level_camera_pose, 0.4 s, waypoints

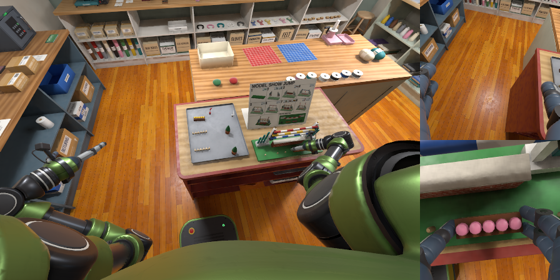R 552 858 454, -2 93 36, 99 -3 13, 75, tips 0 -48 146, 12 44 147, -12 44 147. L -456 495 251, -27 58 77, 95 0 33, 126, tips 0 75 145, 12 -74 147, -12 -74 147. Base. Camera 904, 0 86 51, 100 0 0
R638715363498593536599497513075t500500500i500500500m500500500 L386624313473558577595500533126t500500500i500500500m500500500 B500500500

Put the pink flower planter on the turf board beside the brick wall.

R638717364498593536599497513061t500510500i500490500m500491500
